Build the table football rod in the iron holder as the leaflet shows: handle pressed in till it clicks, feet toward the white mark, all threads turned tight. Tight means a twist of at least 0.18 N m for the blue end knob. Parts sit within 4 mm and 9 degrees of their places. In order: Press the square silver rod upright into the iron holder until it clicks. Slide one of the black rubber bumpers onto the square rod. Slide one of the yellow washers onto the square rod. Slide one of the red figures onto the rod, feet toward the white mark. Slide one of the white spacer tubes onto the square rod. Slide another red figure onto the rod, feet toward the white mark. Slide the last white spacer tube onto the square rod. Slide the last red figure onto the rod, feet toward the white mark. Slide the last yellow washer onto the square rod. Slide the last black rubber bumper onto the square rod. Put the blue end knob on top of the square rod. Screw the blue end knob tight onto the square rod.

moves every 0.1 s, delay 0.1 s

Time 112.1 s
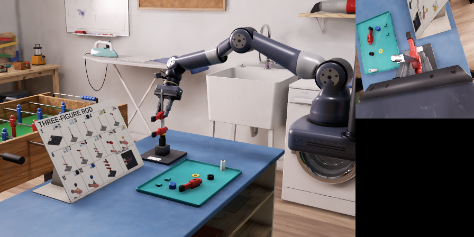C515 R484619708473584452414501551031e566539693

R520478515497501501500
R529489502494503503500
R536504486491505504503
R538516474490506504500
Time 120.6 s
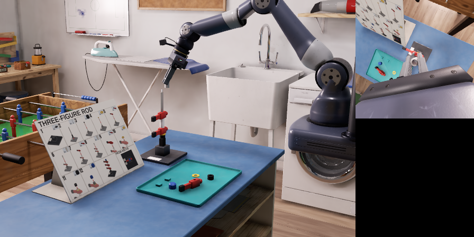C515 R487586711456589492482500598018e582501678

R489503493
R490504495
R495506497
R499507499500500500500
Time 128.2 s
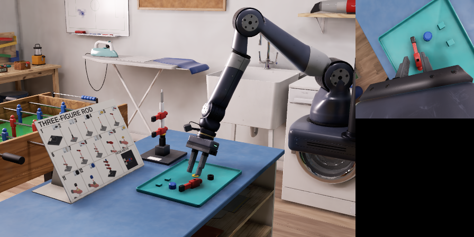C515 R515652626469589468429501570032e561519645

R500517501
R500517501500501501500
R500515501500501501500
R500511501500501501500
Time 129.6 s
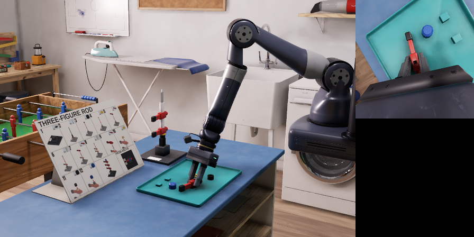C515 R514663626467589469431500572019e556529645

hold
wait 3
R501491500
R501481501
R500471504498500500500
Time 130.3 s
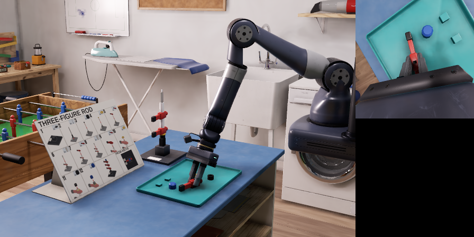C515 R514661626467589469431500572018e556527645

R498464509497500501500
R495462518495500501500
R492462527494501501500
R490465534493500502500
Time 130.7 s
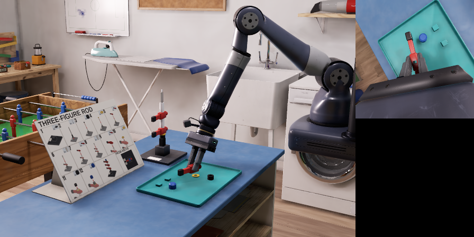C515 R513647630466587465431502572018e562516650

R489466538492499503500
R488466540492498503500
R489467540494498502500
R489467541496497502500
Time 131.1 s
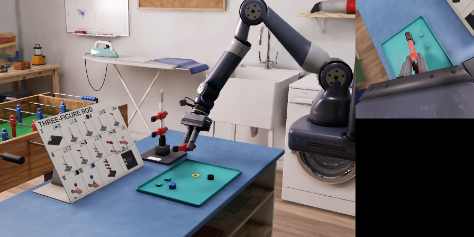C515 R508632646464582455430508571018e569510663

R489467541497495503500
R489468540498495503500
R489467541500494502500
R489468540502494501500
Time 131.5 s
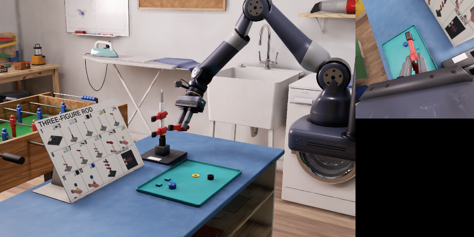C515 R503618664464578449425509566018e574507673

R489468541503493500500
R490468541505493500500
R490469541506493500500
R491470540507494499500
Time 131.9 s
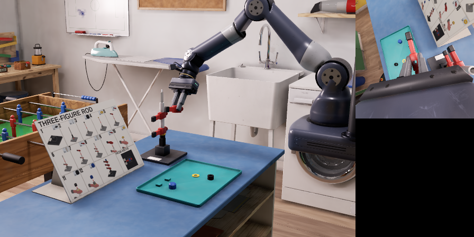C515 R498605682469580449419506558018e577508680

R491473537507495498500
R493477531507496498500
R494480526506497499500
R496485519505499500500
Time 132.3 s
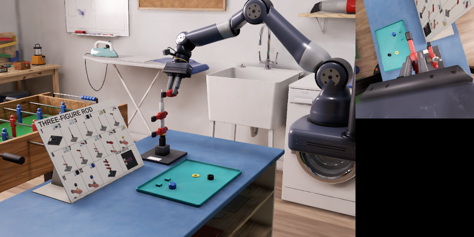C515 R493593698475586455415502552018e576511684

R497490513504499500500
R499493508
R500495505501500499500
R501497503
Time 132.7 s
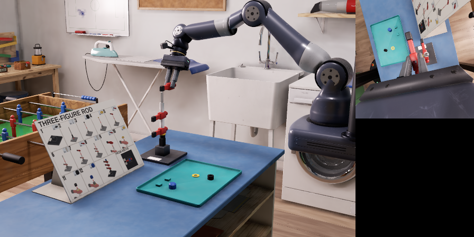C515 R492588705476588460414500550018e575513686

hold
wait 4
R501499499
hold
hold
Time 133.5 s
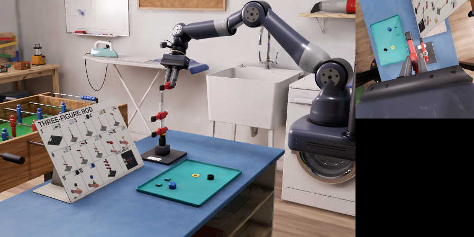C515 R492588705477589460414500551018e575514686

hold
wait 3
R495499501
R490499502
R487500502500499500500
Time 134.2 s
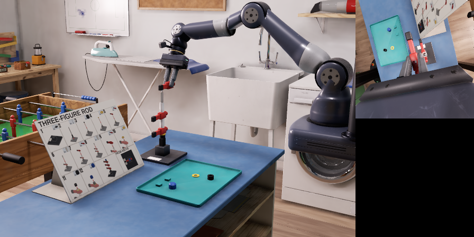C515 R490588706477589460414500550018e574515686

R486500502
R488502501
R490503501
R495505500
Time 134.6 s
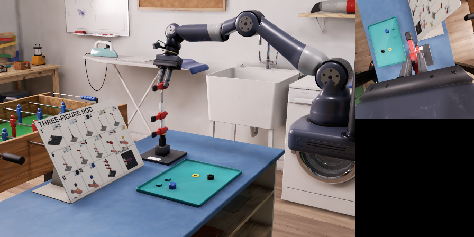C515 R484589706478589460413500550018e570522687

R500506500
R501506500
R501506500
R501506500
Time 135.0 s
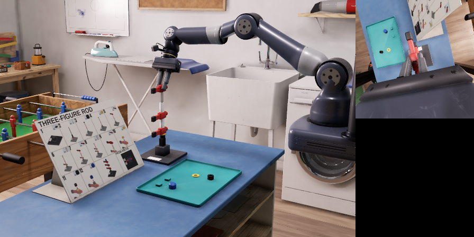C515 R483592707477589460413500550018e568525688

R502504500
R502502500
hold
hold
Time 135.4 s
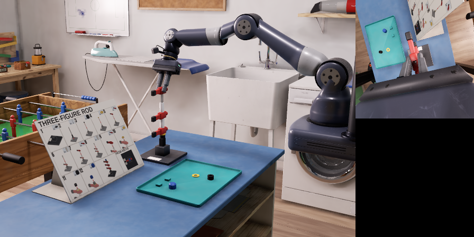C515 R483594707477589460413500550018e568526688

R501500500
R501505500
R501510500
R501514500
R501516500
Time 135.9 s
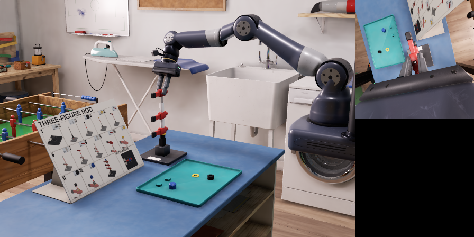C515 R483597707477589460413500550018e568527688

R501513500
R502509500
R502506500
R501504500
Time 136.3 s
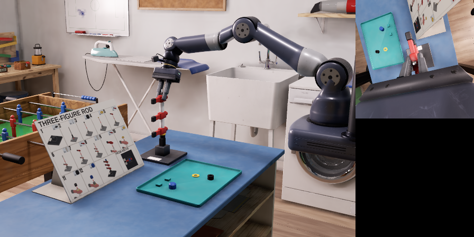C515 R483602707477589460413500550018e567528689

hold
hold
R501500500500500500514
hold
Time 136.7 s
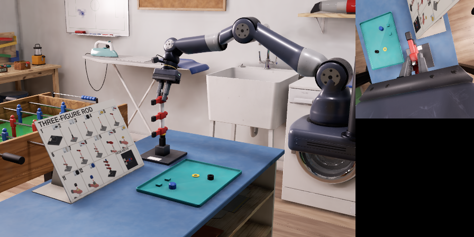C515 R483603707477589460413500550019e567529689

hold
hold
hold
hold
R505493505
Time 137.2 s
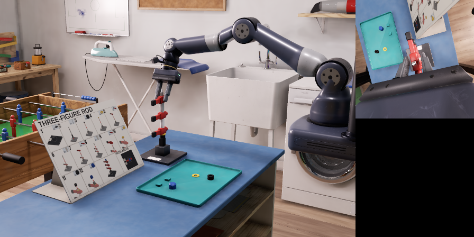C515 R483603707477589460413500550032e567529689

R509485511499500500500
R514479516498500500500
R520479515497501500500
R527492499492504501500
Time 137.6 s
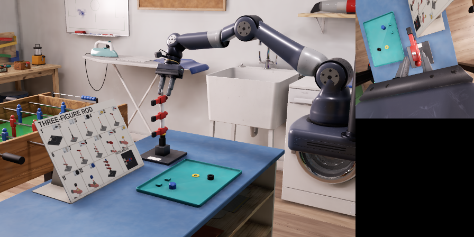C515 R487597712477588459413501550032e569527691

R532508479488507502512
R532520467488508502500
R531525463489510502500
R528528463491511501500
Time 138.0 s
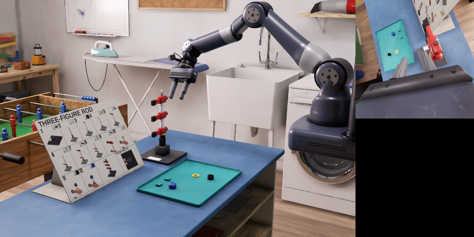C515 R500602702470580448419507558044e577515690

R527530462492512500500
R523532462495512499500
R521534462498511499500
R517535463500510498500
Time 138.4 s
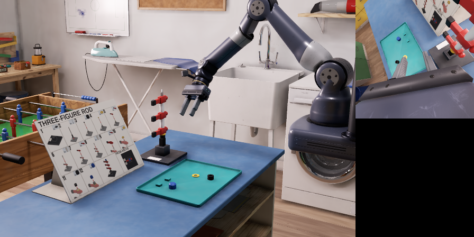C515 R510615686460575447431514571044e580508686

R514536463502509497500
R510538462505507496500
R508539463507505496500
R506539465509503496500
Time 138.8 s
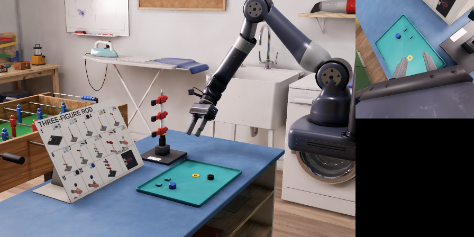C515 R515632669457579456441513580044e575509680

R503535469510501496500
R501530473509500497500
R500526477508500498500
R500519483506500498500
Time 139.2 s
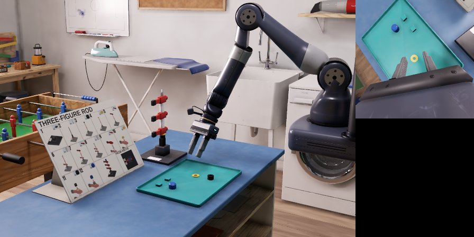C515 R516647656461586468443505582044e566515669

R501512489504499499500
R501507494503499500500
R501505496
R500502498501500500500
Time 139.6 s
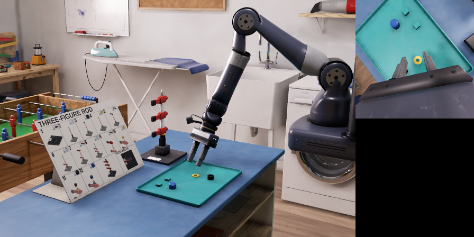C515 R516653652463589473442501582044e562519663

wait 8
R501499501
hold
hold
hold
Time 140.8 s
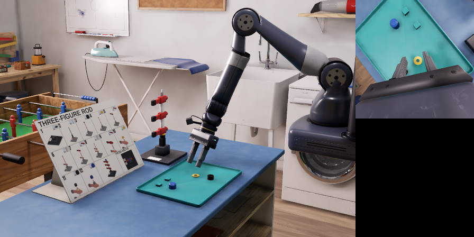C515 R516653652463589474442500582044e562520662

hold
R501499500
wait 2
R502505501
R503512502
R502516502
R502517502
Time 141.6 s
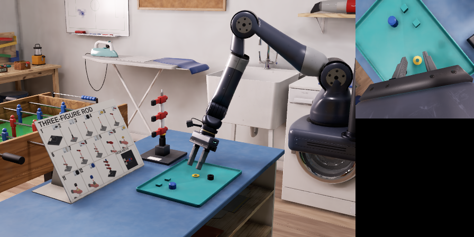C515 R516656652463589474442500582044e561522663

R502515501
R501512500
R501508500
R501504500
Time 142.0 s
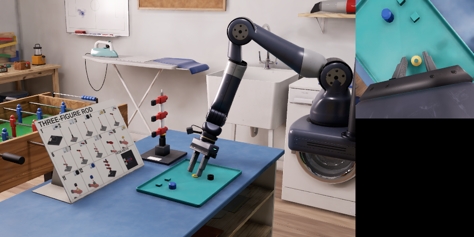C515 R516663652463589474442500582044e558528664

hold
R501500500
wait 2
R501499500500500500479
hold
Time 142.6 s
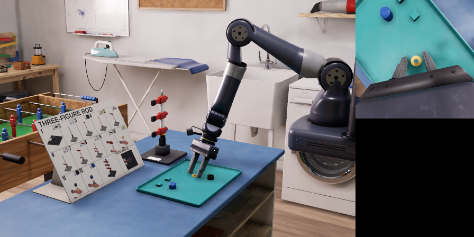C515 R516664652463589474442500582044e557529664

hold
hold
hold
R501499501500500500493
hold
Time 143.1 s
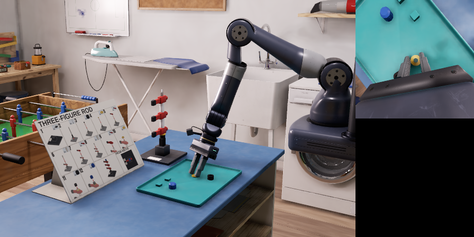C515 R516664652463589474442500581026e557529664

hold
hold
hold
R501490500
R501480500499501500500
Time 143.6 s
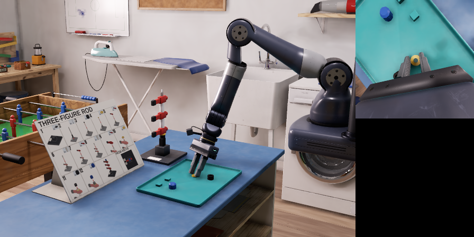C515 R516663652463589474442500582026e557529664

R500469503499502500500
R497461507498503501500
R494455513497504501500
R491454519496506501500
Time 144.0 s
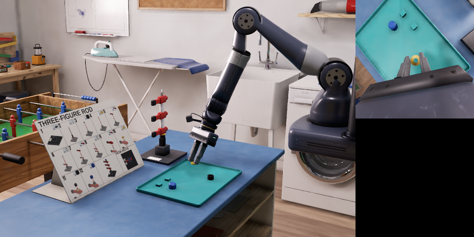C515 R515649654461588473445502584026e563519664

R488453525495508501500
R486454527495509502500
R485454530496509501500
R485455531497509500500
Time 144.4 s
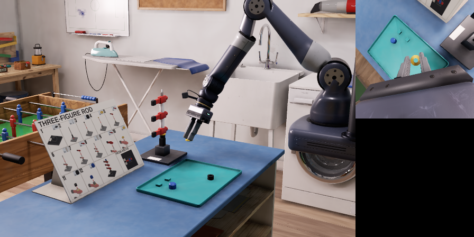C515 R509629665457586472456507589026e573506668

R484457532498509500500
R484459534499509500500
R483461537501510499500
R482463539502511498500
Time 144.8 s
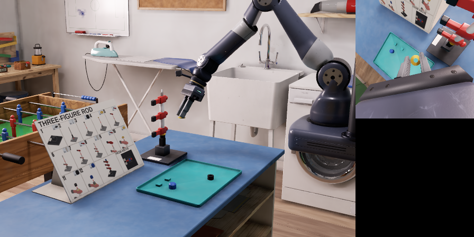C515 R502611680454585476468509594026e581499671

R482465539503511498500
R483468538504511498500
R484473535504510498500
R487479530504509498500
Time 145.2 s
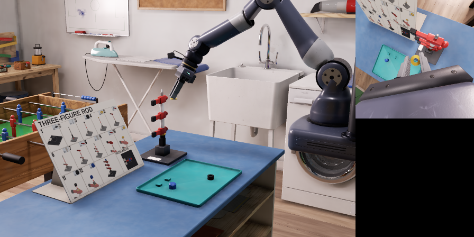C515 R494596697454588488484505599026e584497673

R491484523503508499500
R493487517502506500500
R495492512502504500500
R497495508502503500500
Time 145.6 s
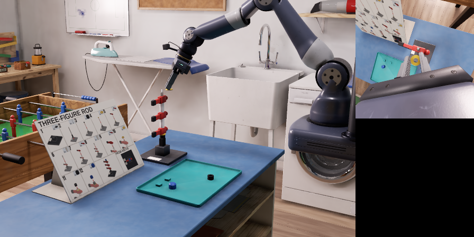C515 R490590707455589496495501600026e584499675

hold
R501498501
hold
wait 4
R495499500
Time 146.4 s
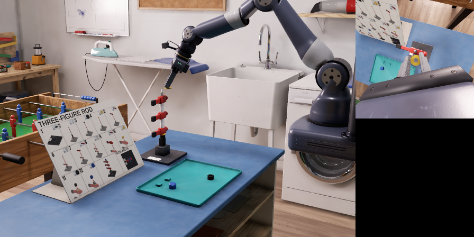C515 R489589708455589499497500600026e583499675

R488499501
R486501501
R488503502
R493505501
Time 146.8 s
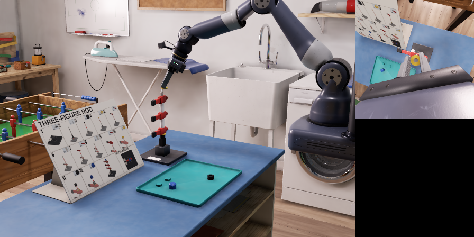C515 R484590708455589498497500600026e580502675

R498507500
R501507500
R502507500
R502506501
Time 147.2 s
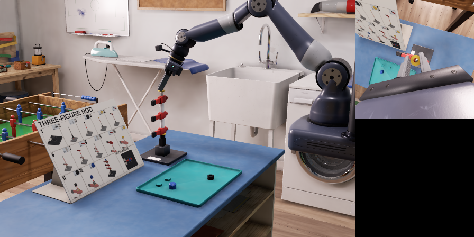C515 R482592709455589498497500600026e578504676

R501504500
R501502500
hold
hold
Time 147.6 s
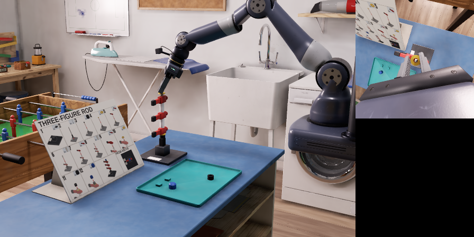C515 R482595709455589498497500600026e577505676

R501502500
R501506500
R501506500
R502504500
